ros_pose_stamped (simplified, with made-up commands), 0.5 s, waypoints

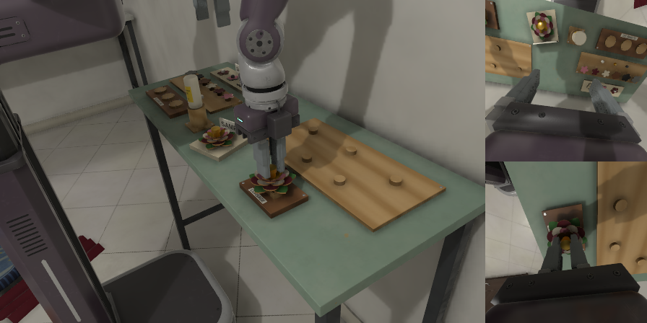R 271 -343 63, 0 1 -100, 100 -1 0, 19. L 350 -23 257, 0 0 -100, 0 100 0, 94. Base. Camera -4 -791 423, 37 75 -55, 86 -50 -11
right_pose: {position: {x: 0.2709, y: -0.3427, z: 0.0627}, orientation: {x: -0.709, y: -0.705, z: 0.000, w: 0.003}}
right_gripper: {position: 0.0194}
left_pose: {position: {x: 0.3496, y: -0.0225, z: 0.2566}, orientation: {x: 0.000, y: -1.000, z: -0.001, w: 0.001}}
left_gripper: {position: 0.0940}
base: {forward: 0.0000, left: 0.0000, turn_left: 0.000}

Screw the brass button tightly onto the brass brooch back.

right_pose: {position: {x: 0.2712, y: -0.3425, z: 0.0627}, orientation: {x: -0.978, y: -0.210, z: 0.001, w: 0.001}}
right_gripper: {position: 0.0005}
left_pose: {position: {x: 0.3496, y: -0.0226, z: 0.2566}, orientation: {x: 0.000, y: -1.000, z: 0.000, w: 0.000}}
base: {forward: -0.0001, left: 0.0000, turn_left: 0.000}
